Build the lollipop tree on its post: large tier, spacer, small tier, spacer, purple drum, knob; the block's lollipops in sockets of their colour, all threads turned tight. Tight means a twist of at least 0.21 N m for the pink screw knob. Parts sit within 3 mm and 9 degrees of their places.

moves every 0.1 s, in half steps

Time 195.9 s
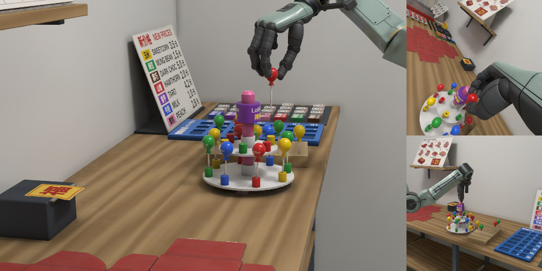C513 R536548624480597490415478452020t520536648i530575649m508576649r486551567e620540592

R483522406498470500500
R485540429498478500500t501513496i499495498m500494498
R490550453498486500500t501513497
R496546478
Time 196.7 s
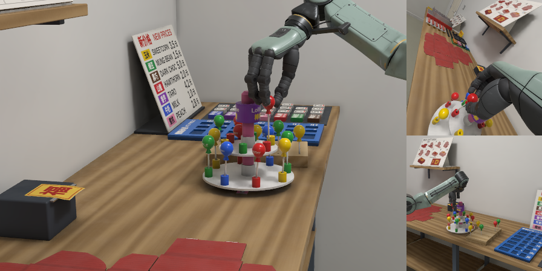C513 R534560610482597486423478440021t520536649i531575649m508576650r486551567e621543584

Rt500508498
R500502500
R498508498504500500500
R494514496506500500500
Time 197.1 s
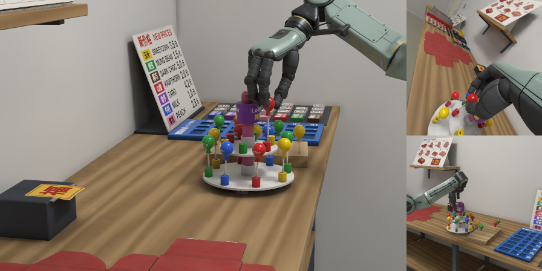C513 R533561609482598488423478440021t520536649i531575649m508576650r486551567e621543583

R496522496
R498526500502500500500
R502522504
R506516506
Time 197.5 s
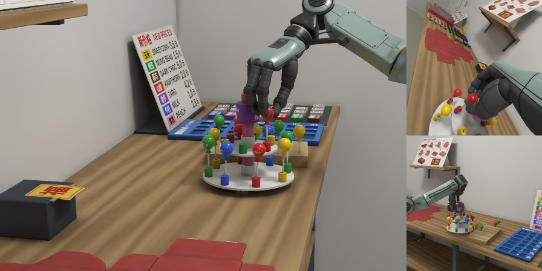C513 R533566609482598489423479439021t520536649i531575649m508576650r486551567e622544582

hold
hold
R500500500
hold
Rt501506499i499498500m500497499
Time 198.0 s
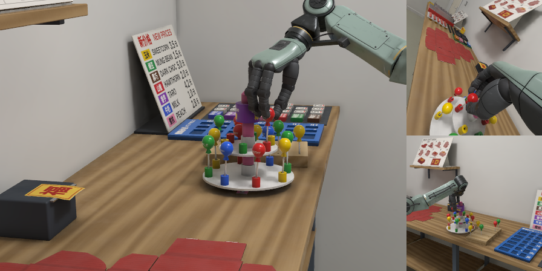C513 R533567610482598489423479439021t519536649i531575649m508576650r486551567e623544582

R500502500t500502500i500499500m500499500
Rt500499500i500501500m500501500
hold
Rt500499500i500501500m500501500
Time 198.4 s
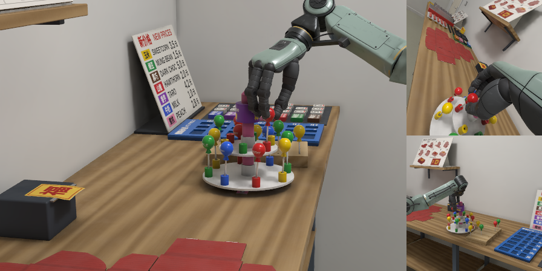C513 R534568610482598489423479439024t519534649i531576649m508577650r486551567e623544582

Rt500499500i500501500m500501500
R500496500t500497500i500503500m500503500
R500484500t500493500i500507500m500508500r500498503
R500466500t500491500i500511501m500510500r500497507
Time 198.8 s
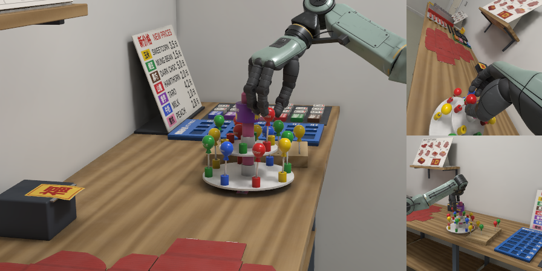C513 R533565610482598489423479439033t519530649i531581649m508582650r487550569e622544582

R500446504500504500500t500492500i500510501m500509500r500498509
R499430510500510498500i500506500r500499507
R498436524500516496500r500500506
R495452538500522494500
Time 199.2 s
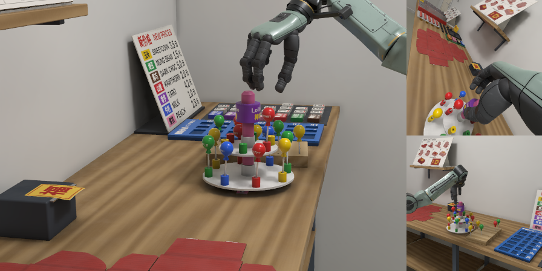C513 R533552614483598492417481447047t519524649i531589650m508589650r487548578e619542585

R494476554501528492500
R495498564501532492500
R495514566501532492500
R493524562501534492500
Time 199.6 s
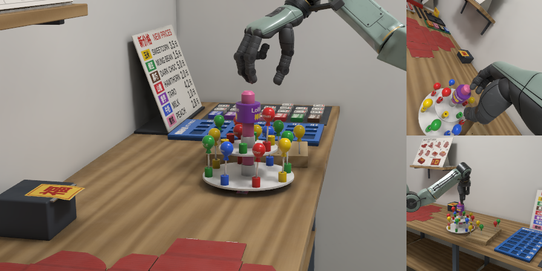C513 R532552628488599495406487468047t519523649i531589650m508589650r487548579e618540590

R494530558503534492500
R494534556503534492500
R494536556503534492500
R494540556503534492500
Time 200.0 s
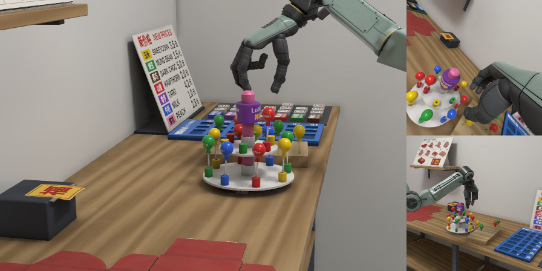C513 R531559641494600497400494494047t519523649i531589650m508589650r487548579e618539591

R494546558503534492500
R494554558503534492500
R494560552502528494500
R495564540502522496500
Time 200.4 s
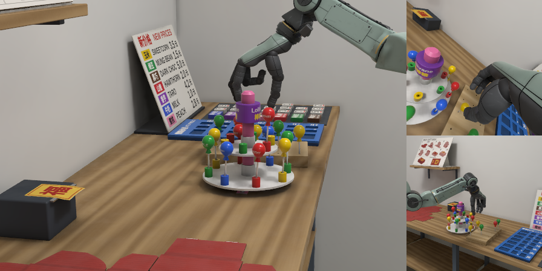C513 R530572653499600498402499517047t519523649i531589650m508589650r487548579e617538592

R498552524
R499534508504504498500
R500518500
hold
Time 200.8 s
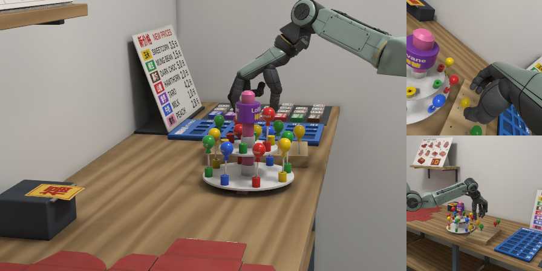C513 R530578655500600500402500521047t519523649i531589650m508589650r487548579e617539592

hold
hold
R500510500500498500500t500503500i500499500m500498500
R500522500t500506500i500496500m500495500
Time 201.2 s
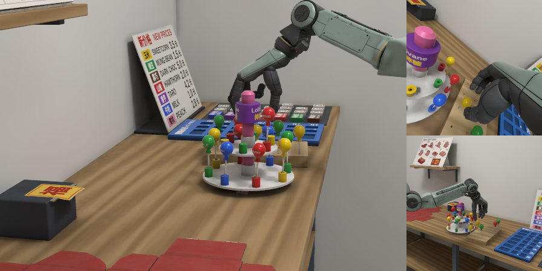C513 R530580655500600500402500520045t519525649i531589650m508588650r487548579e617539591

R498530500t500509500i500492500m500491500
R498534500t500511500i500490500m500489500
R500528500t500504500i500489500m500495500
R500518500t500504500i500496500m500495500
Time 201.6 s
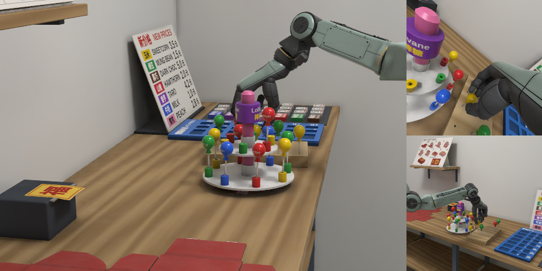C513 R530586655500600500402500520025t519534649i531577650m508578650r487548579e618539591

R500508500t500503500i500496500m500497500
Rt501511497i499497499m500494498r500500499
Rt502520494i498492498m499490496r500500496
hold
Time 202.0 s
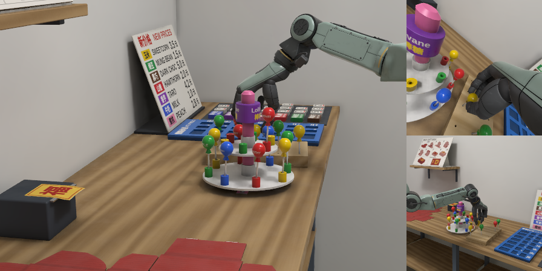C513 R530587655500600500402500520020t520537648i530576650m508576650r487549577e618539591

Rt501514496i499493498m499491497r500500496
Rt500511497i500494498m500493497r500500497
R500496500t500510498i500495499m500494498r500500497
R500488500t500509498i500496499r500501497
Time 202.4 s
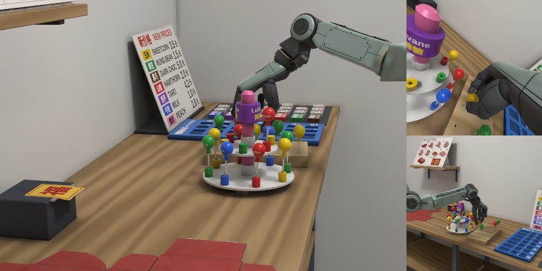C513 R530586655500600500402500520020t519537649i531575650m508576650r487549573e618539591

R500476500t500508498m500495498r500501497
R500468500t500508498i499497499r500501497
R500466500t500507498i499498499r500501497
R500468500t500506499m500496499
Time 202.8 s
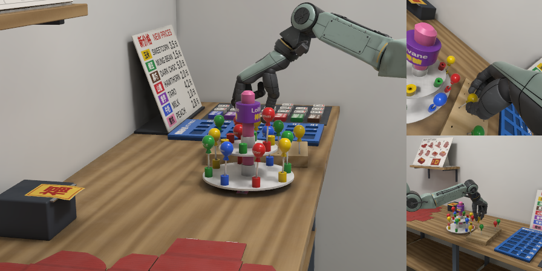C513 R530579655500600500402500520021t519536649i530575649m508576650r486550569e618539591

R500482500r500501498
Rt500507498i500498500r500501499
R500500500
hold
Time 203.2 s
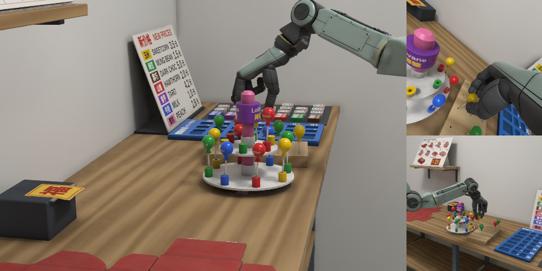C513 R530578655500600500402500520021t519536648i531576650m508576650r486551568e617539592

R500496500t500505499r500500501
R498482498
R496462498500502500500
R485442491500508500500
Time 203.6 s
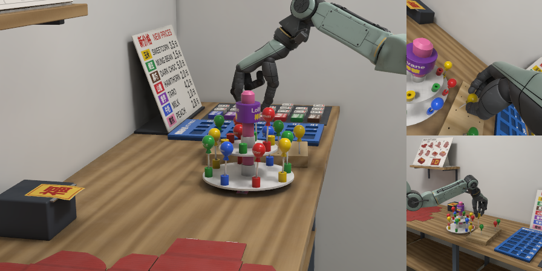C513 R529572655500600500402500522021t519535649i531575650m508576650r486551569e616538592

R471428482500514500500
R448434468500520500500
R431448455500526500500t500507498
R426462440500530500500t500509498i500497499m500495498
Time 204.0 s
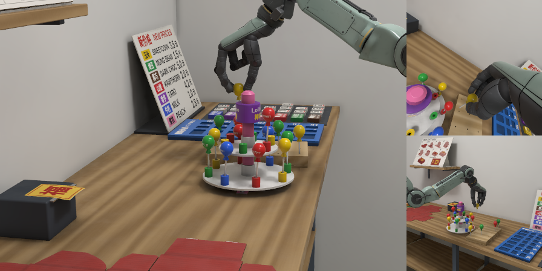C513 R517559647500600500408500539021t519536649i531575650m508576650r486551569e609536590

R431470428500530500500r500500499
R454474414500530500500
R479474404500530500500r500501499
R497482404500526500500
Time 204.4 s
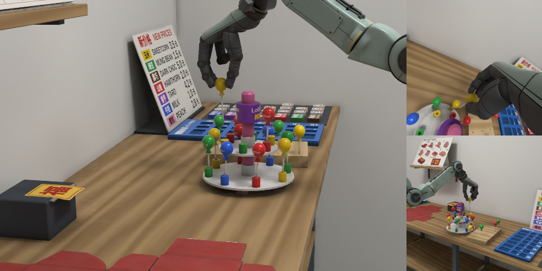C513 R508553627500600500419500559021t519536649i531575650m508576650r486552568e603536580

R507494412500520500500
R509516435500514500500
R505534458500508500500
R502538478
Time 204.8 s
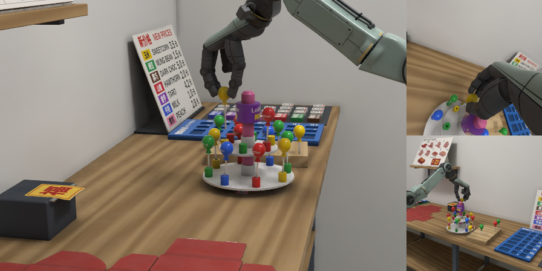C513 R510557614499600501425499567021t519536649i531575649m508576650r486552568e606540571

R502532494
R500516500t501508498
R500504500
hold
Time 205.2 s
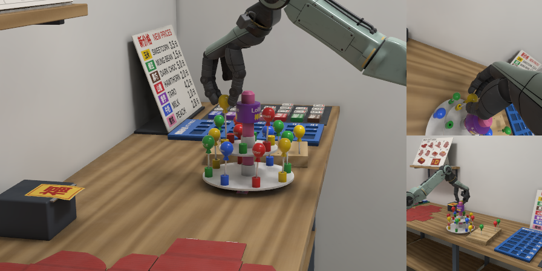C513 R510560614499600500425499566021t519536649i531575649m508576650r486552568e608541570

hold
R502506504500500504500
R502514506500500506500
R502522504
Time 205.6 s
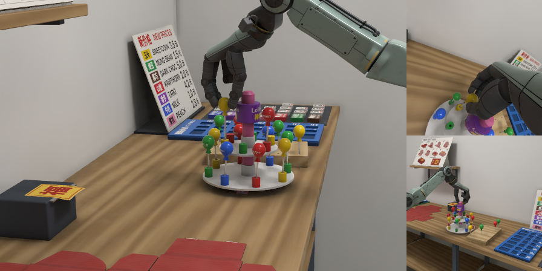C513 R510563615497600500425498566021t519536649i531575649m508576650r486552568e610542570

R500526502
R500524496
R503518492
hold
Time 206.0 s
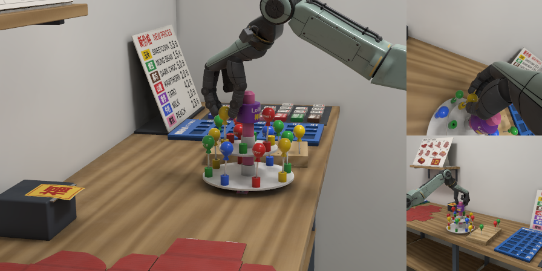C513 R510567614497600500425497566020t519536649i531575649m508576650r486552568e612543569

R502502498
hold
R500502498500500500500t500509498
hold
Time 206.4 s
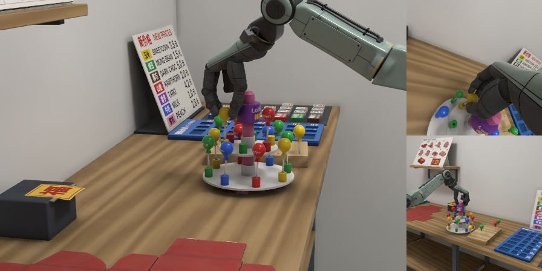C513 R510567614496600500425497566020t519536649i531575649m508576650r486552568e612543568

Rt500507498m500496499
Rt500502500i500499500m500499500
Rt500499500i500501500m500501500
R500502500
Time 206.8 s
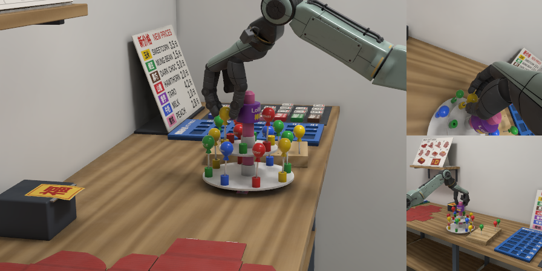C513 R510567614497600500425497566023t519534649i531575650m508576650r486552568e612543568

Rt500499500i500501500m500501500
Ri500502500m500501500
R500496500t500497500i500503500m500503500
R500484500t500494500i500507500m500508500r500498503
